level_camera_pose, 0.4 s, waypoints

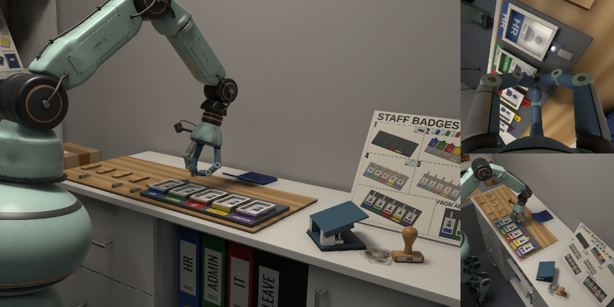R -89 415 1494, -26 93 -26, 63 37 68, 11, tips 0 -13 131, 13 5 133, -13 5 133. Base. Camera 477, 0 23 97, 100 -2 0
R478604624474593474563537568011t500500500i500500500m500500500 B500500500

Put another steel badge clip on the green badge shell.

R483608622478593471557537574000t500499501i495499497m505499497
